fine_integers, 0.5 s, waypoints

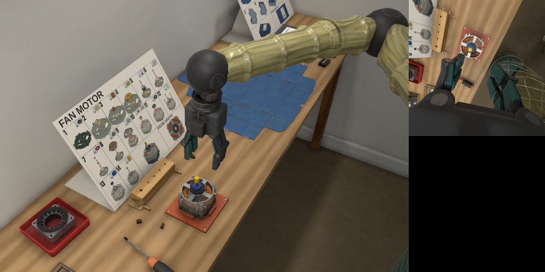R 609 -267 244, 1 1 -100, -100 -6 -1, 60. Camera 277 323 921, 36 -64 -68, -87 -50 0
60869,-26744,24352,-22812,21391,-67,6035

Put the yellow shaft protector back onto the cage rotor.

done
